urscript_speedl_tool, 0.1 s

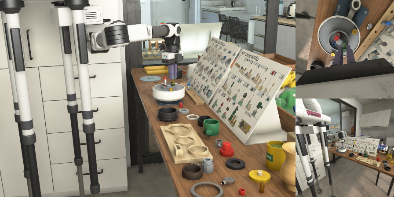R 110 405 1663, 0 100 0, 68 0 74, 12. Base. Camera 527, -1 29 96, 100 3 0

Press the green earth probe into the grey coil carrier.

speedl(in_tool([0.000, 0.000, 0.022, 0.00, 0.00, 0.00]), a=5)
rq_move(240)
set_base([0.000, 0.000, 0.00])
